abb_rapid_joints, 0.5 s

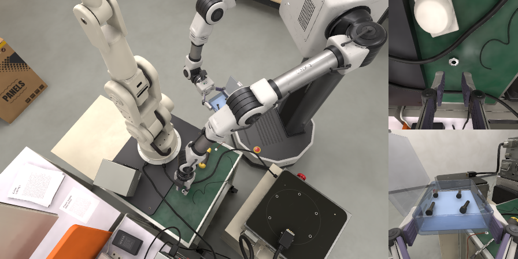R joints 78 -16 63 83 -88 15, 444 106 172, -37 93 -1, 93 37 0, 87. L joints 82 11 45 -22 -24 54, 690 414 53, 21 22 -95, -71 70 0, 26. Torso joints 785. Camera 645 680 1174, -5 -43 -90, -97 23 -5
T_ROB_R: MoveAbsJ [78.0,-16.1,63.1,83.3,-87.9,15.3], vmax, fine, tool0;
T_ROB_R: g_MoveTo 87.4;
T_ROB_L: MoveAbsJ [82.3,10.9,45.3,-22.0,-23.7,54.0], vmax, fine, tool0;
T_ROB_L: g_MoveTo 25.6;
Set_torso [784.7];

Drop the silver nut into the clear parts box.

T_ROB_R: MoveAbsJ [77.9,-16.1,63.0,83.3,-88.0,15.3], vmax, fine, tool0;
T_ROB_R: g_MoveTo 70.0;
T_ROB_L: MoveAbsJ [75.3,10.1,35.7,-19.2,-26.3,53.7], vmax, fine, tool0;
